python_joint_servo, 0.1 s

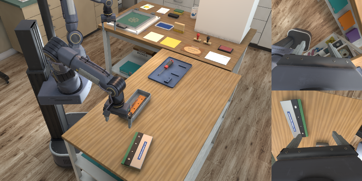R joints 59 20 26 78 -26 73 -97, 381 -556 150, 1 0 -100, -92 40 -1, 109. L joints 17 -4 -13 113 -21 62 -103, 293 416 151, 0 1 -100, 99 15 0, 80. Torso joints 509. Camera 428 -1286 996, 4 75 -66, 100 -4 1
right.servo_j([1.027, 0.352, 0.446, 1.359, -0.453, 1.267, -1.692])
right.gripper.move(0.109)
left.servo_j([0.296, -0.073, -0.235, 1.968, -0.369, 1.087, -1.800])
left.gripper.move(0.080)
torso.move(0.509)

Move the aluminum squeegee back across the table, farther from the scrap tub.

right.servo_j([1.053, 0.285, 0.450, 1.435, -0.420, 1.256, -1.706])
left.servo_j([0.296, -0.073, -0.235, 1.968, -0.368, 1.087, -1.800])
